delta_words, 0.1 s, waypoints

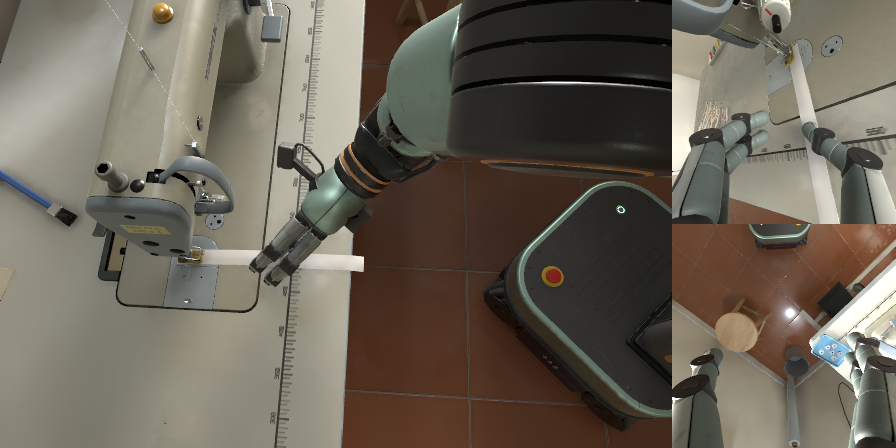R 209 291 711, 0 100 0, -75 0 -66, 126, tips 0 -75 146, 12 74 147, -12 74 147. L -99 604 170, -67 61 -42, 21 70 69, 34, tips 0 28 147, 12 -23 147, -12 -23 147. Camera 1401, -4 94 33, 100 4 0

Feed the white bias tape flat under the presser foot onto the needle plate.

R right 1 near 1 tipaway 0 L right 76 up 4 near 5 ccw 3 close 2t500497499i500500500m500500500
